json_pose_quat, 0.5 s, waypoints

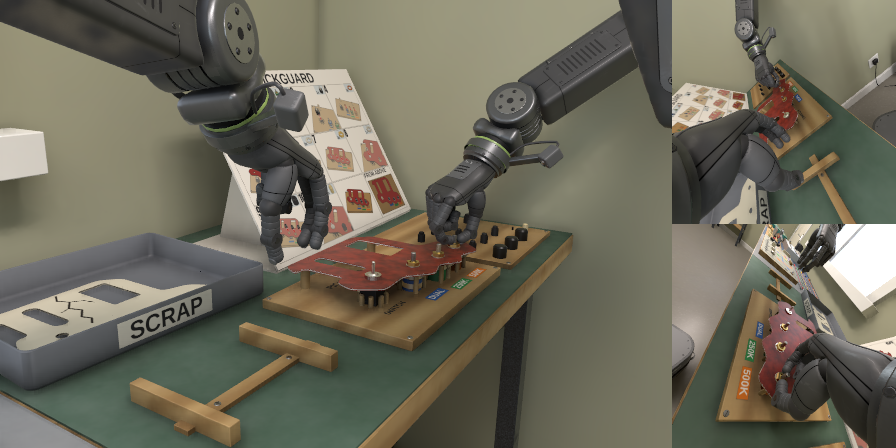R 463 -126 31, 1 7 -100, 8 99 7, 2, tips 13 28 90, 16 49 89, 5 36 58, -8 33 52, -18 33 47. L 383 178 108, 0 0 -100, -38 92 0, 40, tips 13 -13 104, 20 -66 105, 6 -65 105, -8 -34 56, -18 -33 50. Base. Camera -68 461 273, 78 -57 -26, -59 -81 1
{"right": {"position": [0.463, -0.126, 0.031], "rotation": [0.004, 0.043, 0.999, 0.033], "gripper": 0.002, "thumb": [0.013, 0.028, 0.090], "index": [0.016, 0.049, 0.089], "middle": [0.005, 0.036, 0.058], "ring": [-0.008, 0.033, 0.052], "little": [-0.018, 0.033, 0.047]}, "left": {"position": [0.383, 0.178, 0.108], "rotation": [0.002, 0.195, -0.981, 0.000], "gripper": 0.040, "thumb": [0.013, -0.013, 0.104], "index": [0.020, -0.066, 0.105], "middle": [0.006, -0.065, 0.105], "ring": [-0.008, -0.034, 0.056], "little": [-0.018, -0.033, 0.050]}, "base": [0.000, 0.000, 0.000]}

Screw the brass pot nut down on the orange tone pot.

{"right": {"position": [0.461, -0.124, 0.030], "rotation": [-0.014, -0.445, 0.895, 0.031], "gripper": 0.007, "thumb": [0.014, 0.026, 0.090], "index": [0.015, 0.054, 0.091], "middle": [0.005, 0.036, 0.061], "ring": [-0.008, 0.034, 0.055], "little": [-0.018, 0.033, 0.048]}, "left": {"gripper": 0.039, "index": [0.020, -0.065, 0.105], "middle": [0.005, -0.066, 0.105], "ring": [-0.009, -0.034, 0.056], "little": [-0.017, -0.033, 0.050]}}
